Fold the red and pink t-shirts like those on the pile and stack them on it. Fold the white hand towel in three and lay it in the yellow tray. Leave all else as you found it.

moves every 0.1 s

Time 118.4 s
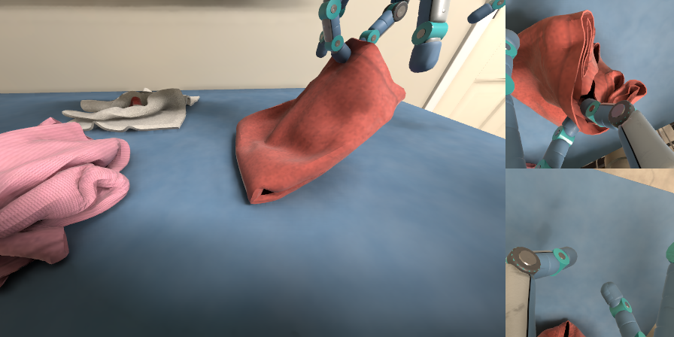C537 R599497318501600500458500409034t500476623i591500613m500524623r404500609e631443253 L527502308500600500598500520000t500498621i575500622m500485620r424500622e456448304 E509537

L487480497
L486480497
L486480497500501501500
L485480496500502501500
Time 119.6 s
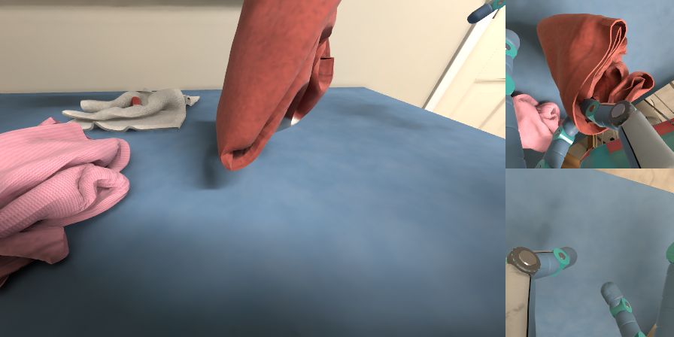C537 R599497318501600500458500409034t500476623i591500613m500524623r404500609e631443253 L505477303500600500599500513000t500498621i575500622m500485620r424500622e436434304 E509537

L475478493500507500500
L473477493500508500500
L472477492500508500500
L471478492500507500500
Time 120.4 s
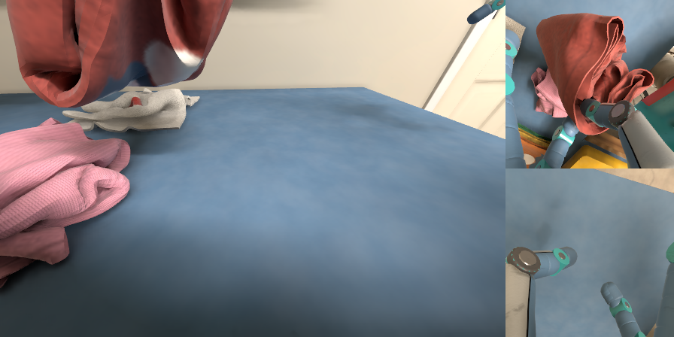C537 R599497318501600500458500409034t500476623i591500613m500524623r404500609e631443253 L481462297500600500599500490000t500498621i575500622m500485620r424500622e413427297 E509537

L470492492499508500500e472501491
L470494493499509500500
L470495492500510500500
L470495491500511500500
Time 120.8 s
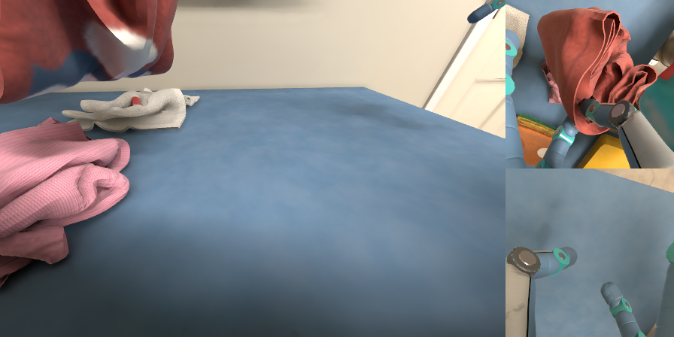C537 R599497318501600500458500409034t500476623i591500613m500524623r404500609e631443253 L468460293500600500597500476000t500498621i575500622m500485620r424500622e401428293 E509537

L469495492500511500500
L469496492500510500500
L469496492500510500500
L469496492500511501500
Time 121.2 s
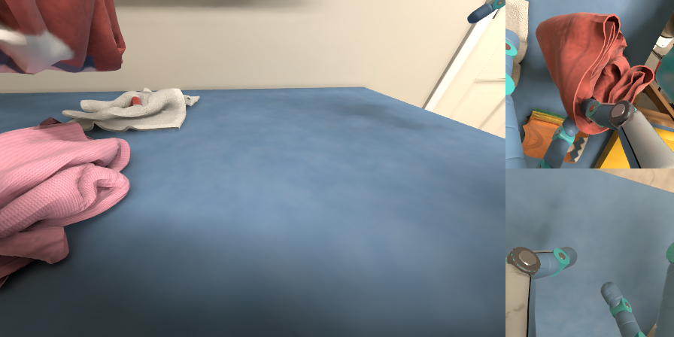C537 R599497318501600500458500409034t500476623i591500613m500524623r404500609e631443253 L454459290500600500592500461000t500498621i575500622m500485620r424500622e389431287 E509537

L469496492500511501500e473505481
L468496491500510500500e473504477
L468496491500510500500e473506476
L469497492500510500500
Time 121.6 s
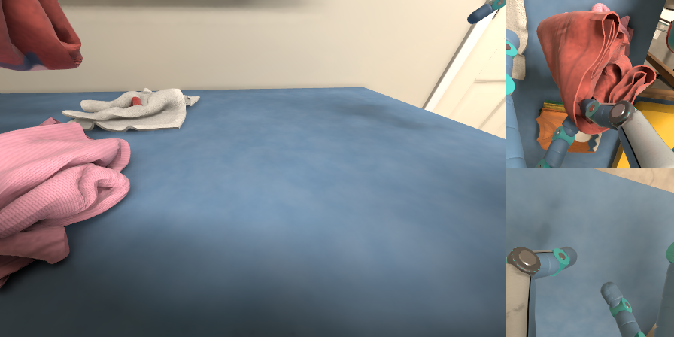C537 R599497318501600500458500409034t500476623i591500613m500524623r404500609e631443253 L441458286500600500585500447000t500498621i575500622m500485620r424500622e378433278 E509537

L469497493500510500500
L469498492500511500500
R500498499 L469498491500511500500
L470498491500510500500
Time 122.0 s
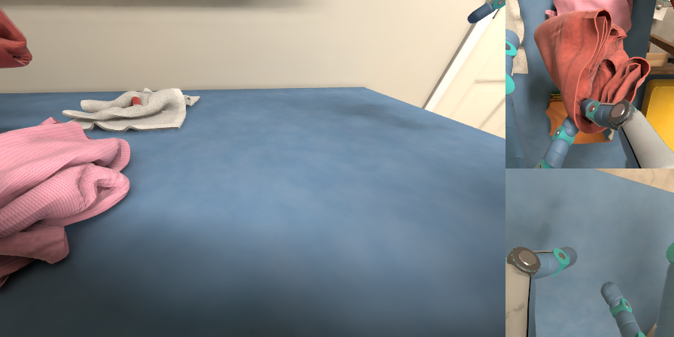C537 R599497318501600500458500409034t500476623i591500613m500524623r404500609e631443253 L428457283500600500576500435000t500498621i575500622m500485620r424500622e368436266 E509537

L471498492500510501500
L471498492500510501500
L471499492500510500500
L471499492500509500500
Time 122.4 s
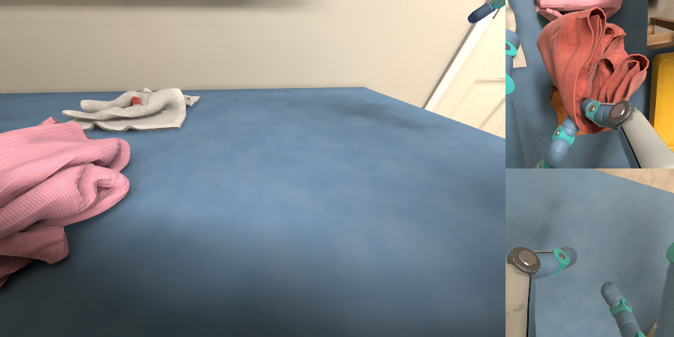C537 R599497318501600500458500409034t500476623i591500613m500524623r404500609e631443253 L417457280500600500567500426000t500498621i575500622m500485620r424500622e361438251 E509537

L470499491500509500500
L469500491500509500500
L468501490500509500500
L468501490500509500500
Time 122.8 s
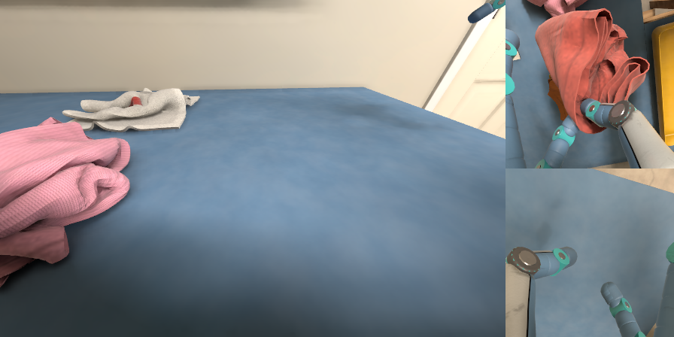C537 R599497318501600500458500409034t500476623i591500613m500524623r404500609e631443253 L402458276500600500555500417000t500498621i575500622m500485620r424500622e358439232 E509537

L468502491500509500500
L469502491500509501500e505498462
L469502490500509501500
L470502490500509501500
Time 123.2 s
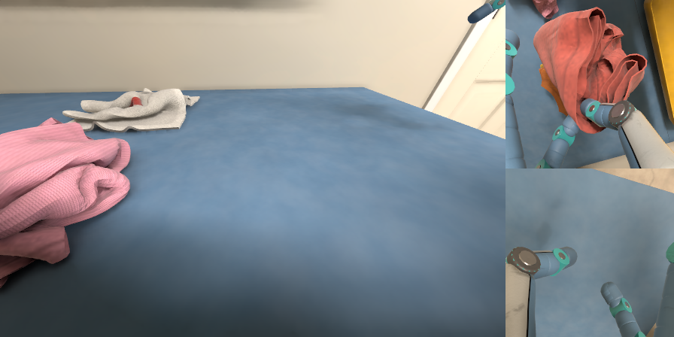C537 R599497318501600500458500409034t500476623i591500613m500524623r404500609e631443254 L389460271500600500544500410000t500498621i575500622m500485620r424500622e360439216 E509537

L471503491500510500500
L473503492500510500500
L475503492500509500500
L477503493500509501500
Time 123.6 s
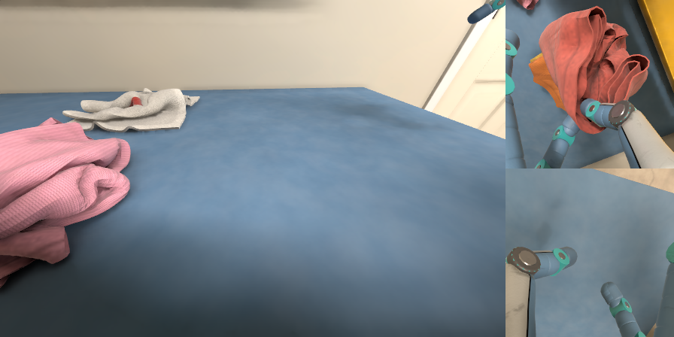C537 R599497318501600500458500409034t500476623i591500613m500524623r404500609e631444253 L377462268500600500531499405000t500498621i575500622m500485620r424500622e361442208 E509537

L479503494500509501500
L482502494500509500500
L485502495500508500500
L488503496500508500500e502502493
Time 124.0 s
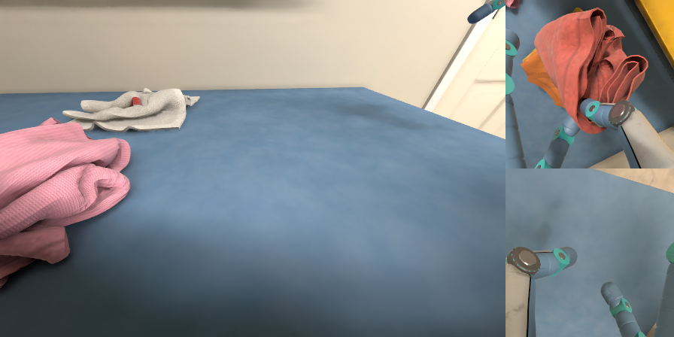C537 R599497318501600500458500409034t500476623i591500613m500524623r404500609e631443253 L371463266500600500520500402000t500498621i575500622m500485620r424500622e362444204 E509537

L490503496500506500500e503501492
L492502497501504500500
L493502497501503500500
L493503497500502500500
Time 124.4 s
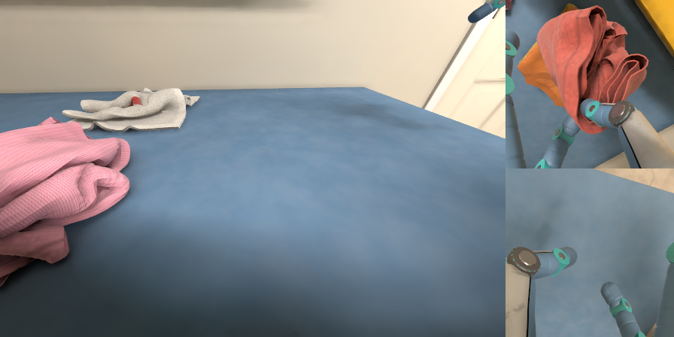C537 R599497318501600500458500409034t500476623i591500613m500524623r404500609e631443253 L367465264500600500513500401000t500498621i575500622m500485620r424500622e363445201 E509537

L494503498500502500500
L495503499500502500500
L497503499500502501500
L498503499500502501500
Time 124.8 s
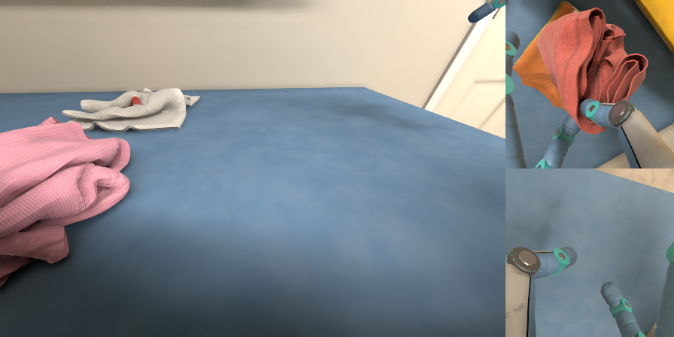C537 R599497318501600500458500409034t500476623i591500613m500524623r404500609e631443253 L365467264500600500510500400000t500498621i575500622m500485620r424500622e363445200 E509537

L499502499500502500500
hold
hold
L500498499
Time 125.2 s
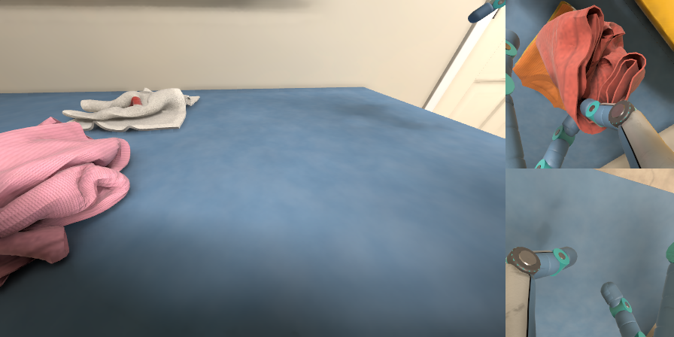C537 R599497318501600500458500409034t500476623i591500613m500524623r404500609e631443253 L364467264500600500509500400000t500498621i575500622m500485620r424500622e363446200 E509537

hold
hold
hold
hold
hold
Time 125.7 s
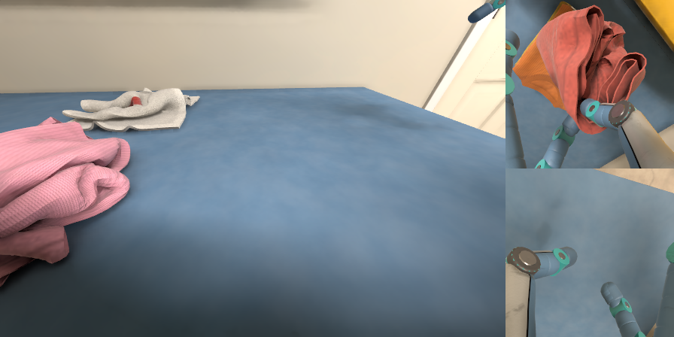C537 R599497318501600500458500409034t500476623i591500613m500524623r404500609e631443253 L364467264500600500509500400000t500498621i575500622m500485620r424500622e363446200 E509537

hold
hold
hold
hold
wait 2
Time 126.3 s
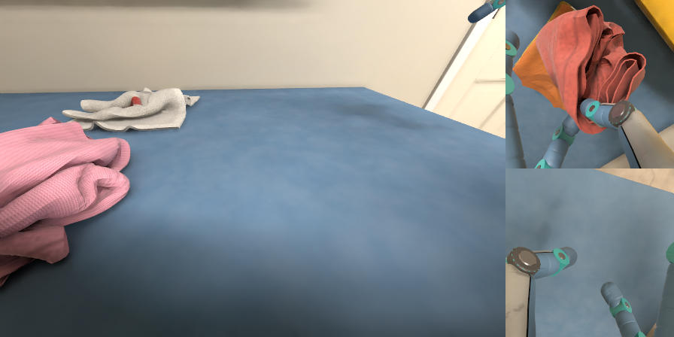C537 R599497318501600500458500409034t500476623i591500613m500524623r404500609e631443253 L364467264500600500509500400000t500498621i575500622m500485620r424500622e363446200 E509537

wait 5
E508495
E531483
E564464
E597446
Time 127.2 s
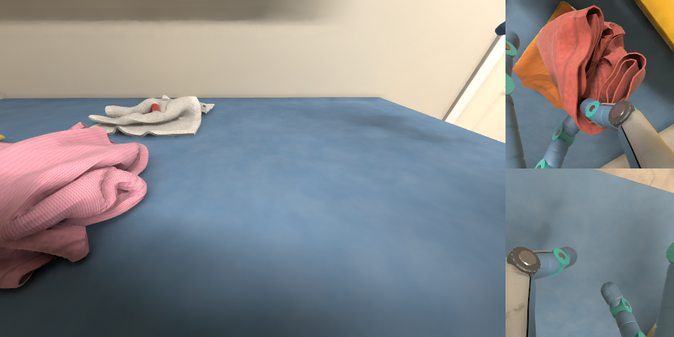C535 R605498311501600500452500412034t500476623i591500613m500524623r404500609e633444244 L367468273500600500502500400000t500498621i575500622m500485620r424500622e362447209 E512535

E622432
E633426
E627429
E606440
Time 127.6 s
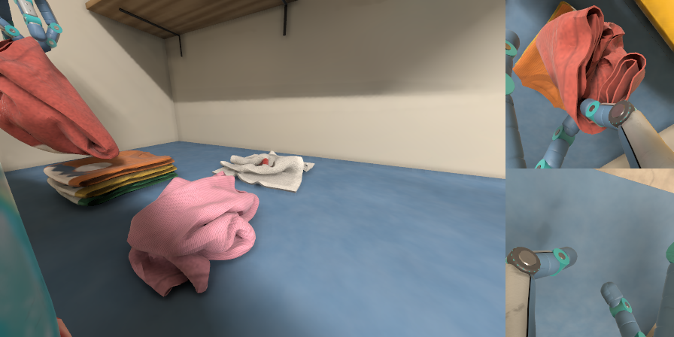C516 R633505240501600499412500453034t500476623i591500613m500524623r404500609e620452169 L413475337500600500447500415000t500498621i575500622m500485620r424500622e374454286 E545517

E572459
hold
hold
hold
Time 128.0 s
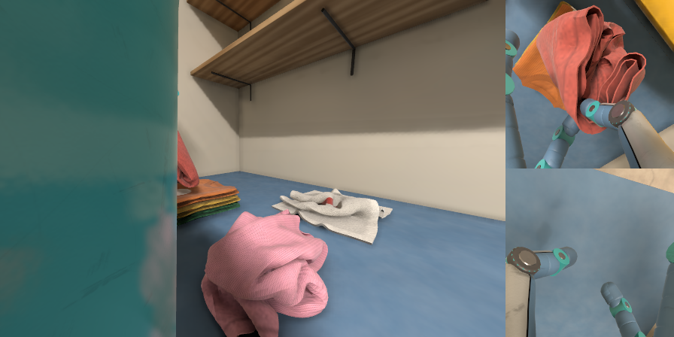C508 R632509207501600499403500476034t500476623i591500613m500524623r404500609e603455141 L443479355500600500428500431000t500498621i575500622m500485620r424500622e392457316 E559509

hold
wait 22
L500499500
R500499501 L501499500 B500500502
R500499502 L502499500 B500500505
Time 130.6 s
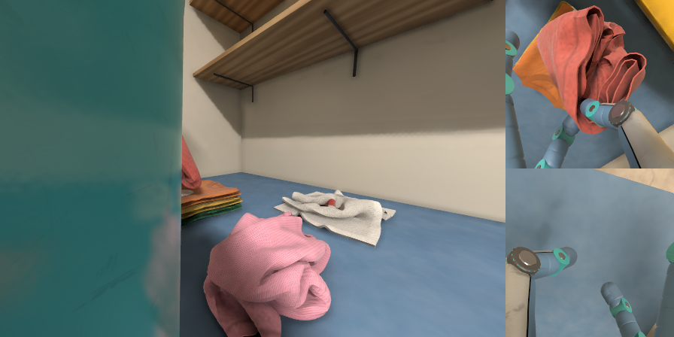C508 R632509206501600499403500477034t500476623i591500613m500524623r404500609e602455141 L444479355500600500428500431000t500498621i575500622m500485620r424500622e393457317 E560509

R500499504500499500500 L503499500500501500500 B500500509
R499498506500498500500 L503498500 B500500512
R499498507 L503498501500501500500 B500500515
R499498507500499500500 L506499502500502500500 B500501517
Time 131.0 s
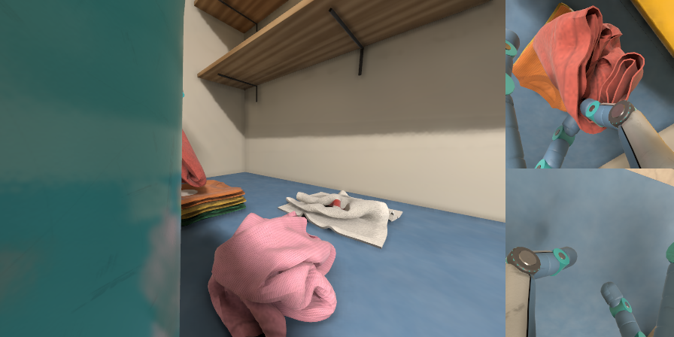C508 R632509209500600499403500475034t500476623i591500613m500524623r404500609e603455143 L445479356500600500427500432000t500498621i575500622m500485620r424500622e394457318 E560509

R499499507500499500500 L510499503500502500500 B500502518
R499499505 L512499504500503500500 B500502520
R499499504500499500500 L514498504500503499500 B500503521
R499498504 L516499504500504499500 B500504522
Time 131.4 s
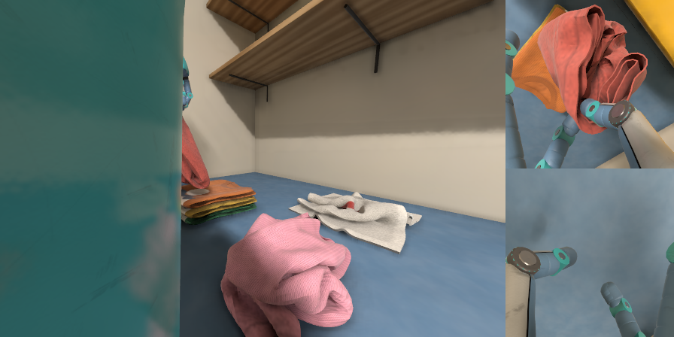C508 R632509212500600499404500473034t500476623i591500613m500524623r404500609e604455145 L450479358500600500424500435000t500498621i575500622m500485620r424500622e396456322 E560509

R499498504 L518499505500504500500 B500504523
R499499504e500497503 L519499505500504500500 B500505524
R499499504500499500500 L519498505500504500500 B500506524
R498498503 L520498504500504500500 B500506525
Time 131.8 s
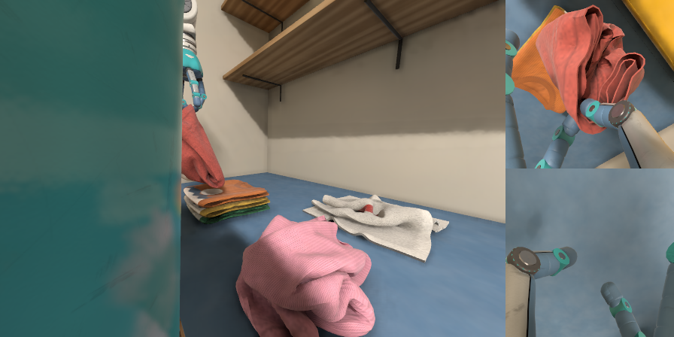C508 R632509213500600499404500473034t500476623i591500613m500524623r404500609e604455147 L459479360500600500420500440000t500498621i575500622m500485620r424500622e401454328 E560509

R498499502 L521499504500505500500 B500507524
L521499504500505500500 B499508523
R499499500 L522499504500505499500 B499509522
R498498499 L521498502501504499500 B499510523
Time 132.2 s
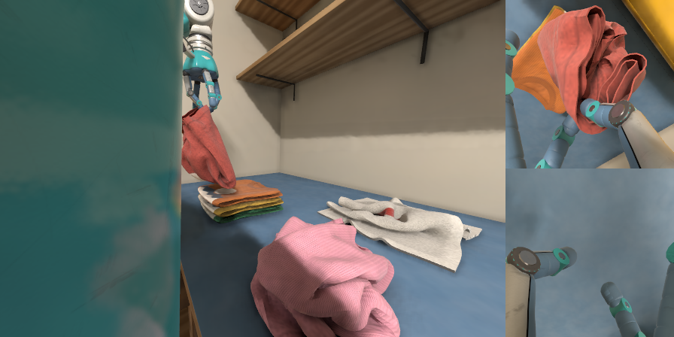C508 R632509214500600499404500472034t500476623i591500613m500524623r404500609e604455147 L468479362500600500416500445000t500498621i575500622m500485620r424500622e408453335 E560509

R497498501 L518498502501504500500 B500511521
R498499500501501500500 L519499503500504500500 B500511520
R499499498 L518499503500504500500 B499512517
R499498495500501500500 L518499501500504500500 B499513515
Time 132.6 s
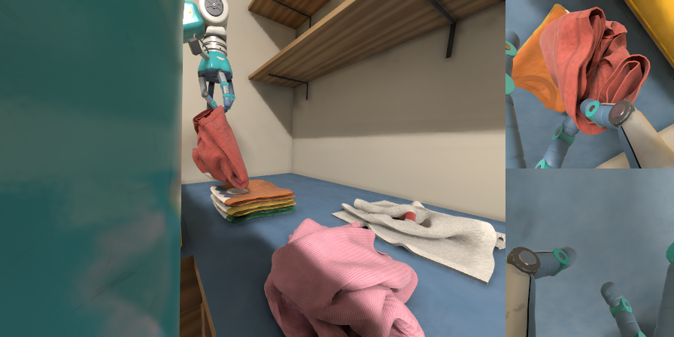C508 R631509214500600499404500473034t500476623i591500613m500524623r404500609e603455146 L477479364500600500413500450000t500498621i575500622m500485620r424500622e414452340 E560509

R497497496 L513498499500503500500 B500513515
R498498498 L511499501500503500500 B500514512
R499499496500501500500 L511499501500503500500 B500515508
R498499494 L509498500 B500515507
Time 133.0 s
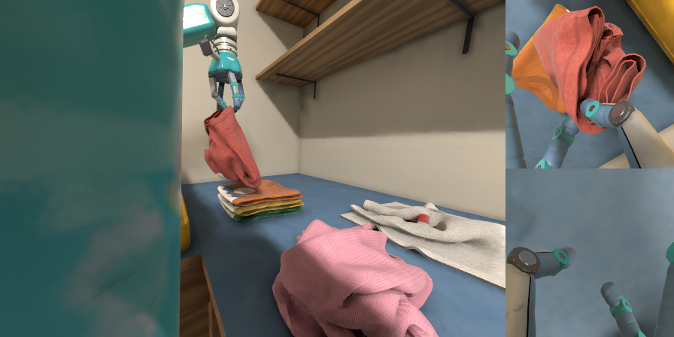C508 R631509213500600499403500474034t500476623i591500613m500524623r404500609e603455145 L482479364500600500411500454000t500498621i575500622m500485620r424500622e419452344 E560509

R497498494500502500500 L507498500500502499500
R498499495 L506499500
R499499495500501500500 L504498500500501500500
R500499496 L503498500
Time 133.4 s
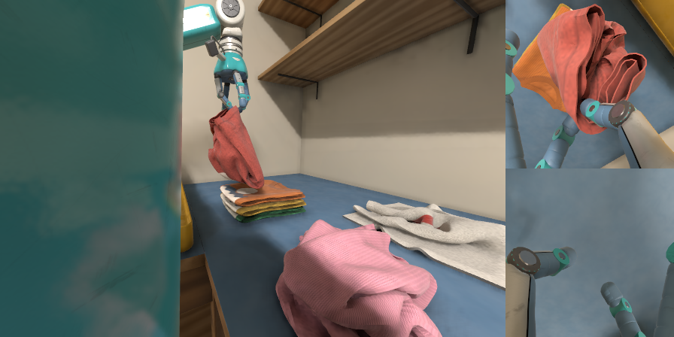C508 R630509211500600499403500476034t500476623i591500613m500524623r404500609e603455144 L485479364500600500410500456000t500498621i575500622m500485620r424500622e422452346 E560509

R499498497
hold
hold
L500499500
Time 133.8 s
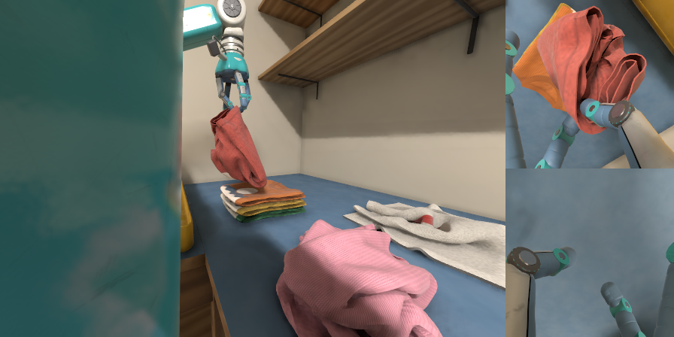C508 R630509210500600499403500476034t500476623i591500613m500524623r404500609e603455143 L486479364500600500410500456000t500498621i575500622m500485620r424500622e422452346 E560509

hold
hold
B500500500
hold
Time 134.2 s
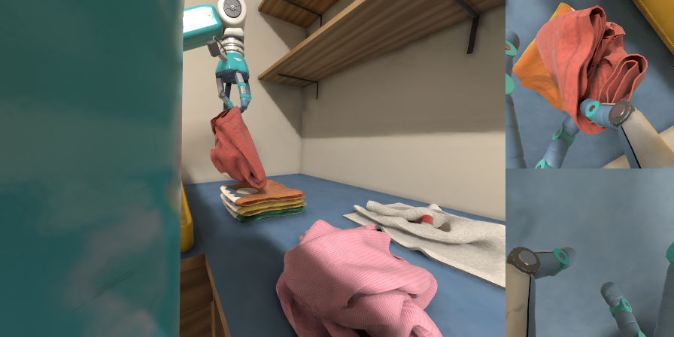C508 R630509210500600499403500476034t500476623i591500613m500524623r404500609e603455143 L486479365500600500410500456000t500498621i575500622m500485620r424500622e422452346 E560509

hold
hold
R500499499
hold
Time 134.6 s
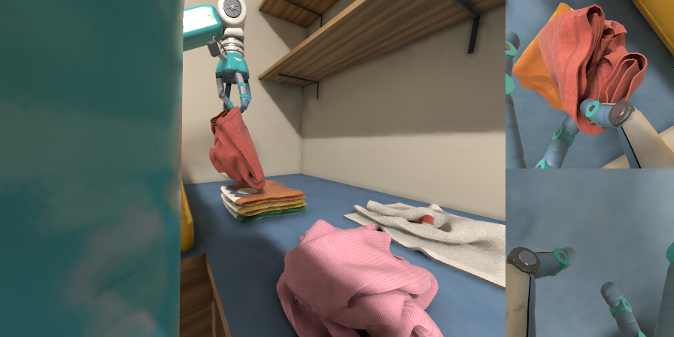C508 R630509210500600499403500476034t500476623i591500613m500524623r404500609e603455143 L486479365500600500410500456000t500498621i575500622m500485620r424500622e422452346 E560509

L500498499
hold
hold
L498499499
